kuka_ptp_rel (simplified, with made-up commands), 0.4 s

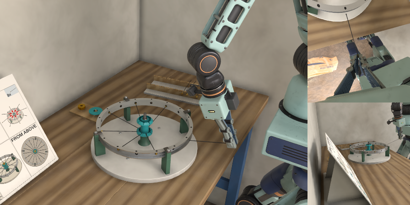R joints -34 18 8 136 -2 49 -138, 188 146 146, -30 -26 -92, 9 -97 24, 5. Torso joints 357. Base. Camera -19 967 752, 42 -75 -51, -86 -51 3

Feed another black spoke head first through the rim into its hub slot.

PTP_REL {A1 1.03, A2 1.90, A3 -0.66, A4 -1.96, A5 -0.96, A6 0.06, A7 -0.96}
GRIP(0.0)
